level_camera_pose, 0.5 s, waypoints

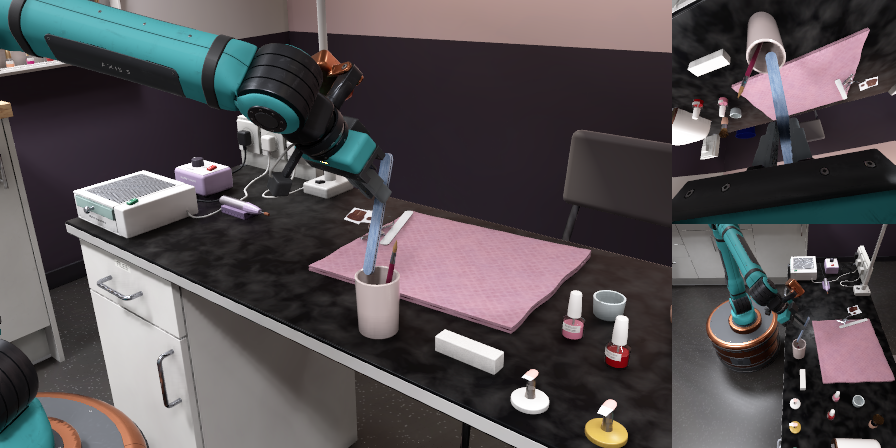R 40 313 884, 50 74 44, -66 0 75, 16. Camera 529, -2 38 93, 100 5 0
R510578471550574544434500575016

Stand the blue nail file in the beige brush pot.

R510597471550575544434499575000
